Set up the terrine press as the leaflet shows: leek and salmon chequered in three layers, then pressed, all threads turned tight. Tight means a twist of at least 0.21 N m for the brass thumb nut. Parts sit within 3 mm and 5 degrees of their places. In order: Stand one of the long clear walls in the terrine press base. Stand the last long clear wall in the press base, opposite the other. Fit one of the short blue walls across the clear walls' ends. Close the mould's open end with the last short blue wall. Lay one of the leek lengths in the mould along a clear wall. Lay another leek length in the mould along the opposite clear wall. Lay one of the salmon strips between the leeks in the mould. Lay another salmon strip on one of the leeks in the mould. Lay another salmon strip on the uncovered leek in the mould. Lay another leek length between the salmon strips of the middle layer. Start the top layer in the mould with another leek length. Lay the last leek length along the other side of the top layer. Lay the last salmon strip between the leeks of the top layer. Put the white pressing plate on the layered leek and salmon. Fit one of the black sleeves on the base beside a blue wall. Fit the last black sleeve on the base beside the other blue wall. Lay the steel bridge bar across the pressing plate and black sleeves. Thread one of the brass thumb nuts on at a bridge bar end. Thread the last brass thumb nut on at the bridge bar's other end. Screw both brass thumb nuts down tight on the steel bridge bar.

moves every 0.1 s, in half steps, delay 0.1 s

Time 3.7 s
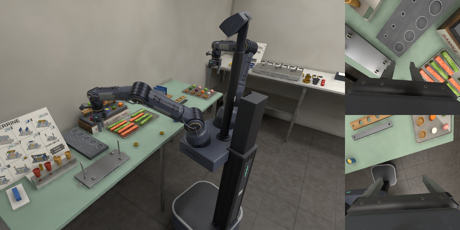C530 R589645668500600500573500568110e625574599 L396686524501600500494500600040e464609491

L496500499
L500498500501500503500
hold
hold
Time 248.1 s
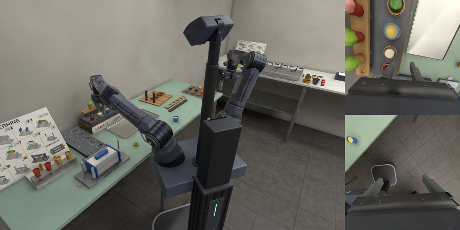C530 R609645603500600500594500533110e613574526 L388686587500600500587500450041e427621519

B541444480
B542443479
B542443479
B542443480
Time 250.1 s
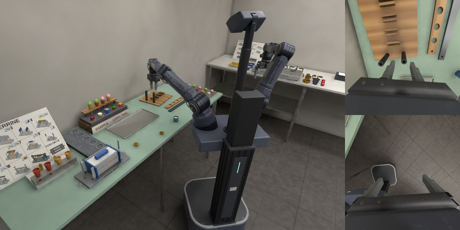C530 R686645660500600500599500516110e676574583 L466686684500600500576500435041e492621610

hold
hold
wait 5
L501510492500498500500
L500522487
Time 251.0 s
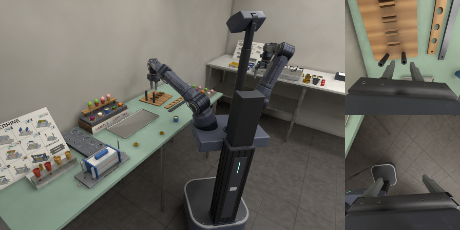C530 R686645660500600500599500516110e676574583 L466686684500600500576500435041e492621610

L501532485500498500500
L502536488
L501538492500498500500
L501536496
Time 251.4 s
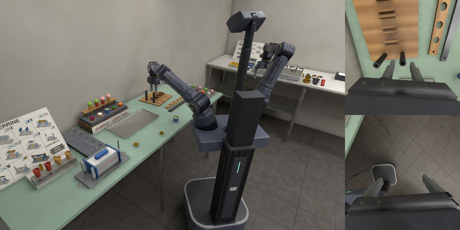C530 R686645660500600500599500516110e676574583 L466693682500600500577500437041e489622608

L501538498
L501534498
L501526498
L501516498
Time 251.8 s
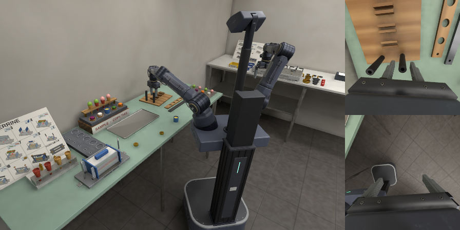C530 R686645660500600500599500516110e676574583 L466702682500600500578500437041e489625609

L501506498
L501500498
L501498498502500501460
hold
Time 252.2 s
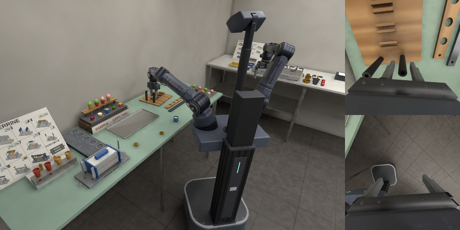C530 R686645660500600500599500516110e676574583 L466703682500600500578500437041e488626609

L501498498500500500500
hold
hold
hold
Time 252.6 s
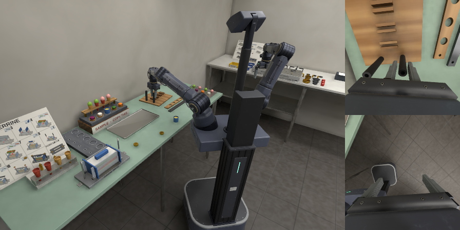C530 R686645660500600500599500516110e676574583 L466703682500600500578500437019e488626609

hold
hold
L501484498
L502466494
L497444482
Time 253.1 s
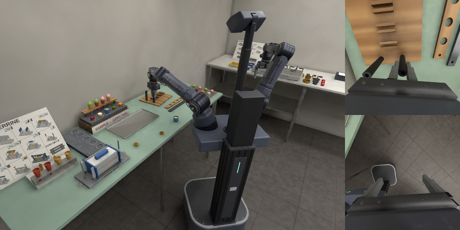C530 R686645660500600500599500516110e676574583 L466702682500600500578500437019e489625609

L493432464500498500500
L487446430498494499500
L484468408500494500500e478444419
L480480396500494500500
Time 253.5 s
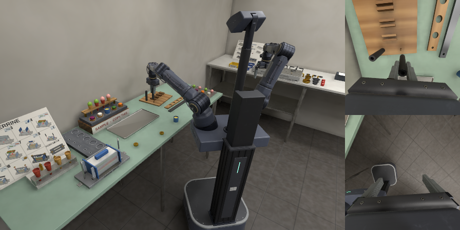C530 R686645660500600500599500516110e676574583 L464690671500600500579500439019e486612595

L480482396501492498500
L480482396501492498500
L480482396498494499500
L480482396498494499500
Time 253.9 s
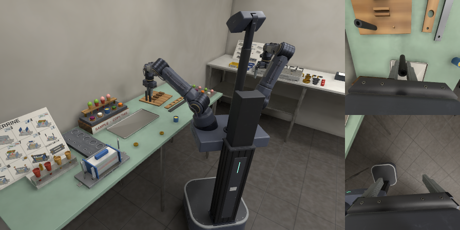C530 R686645660500600500599500516110e676574583 L459686648500600501583500444019e486600577

L478482396500492500500
L478482394500492500500
L482484397498494499500
L482484397498494499500
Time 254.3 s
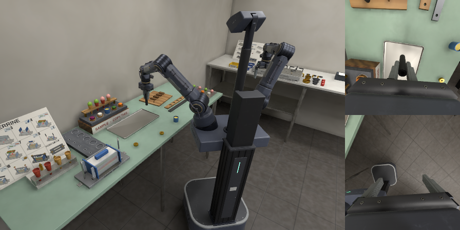C530 R686645660500600500599500516110e676574584 L454683625500600500586500448019e492591563

L480482396500492500500
L479482398500492500500
L478484394500494500500
L478484394500494500500
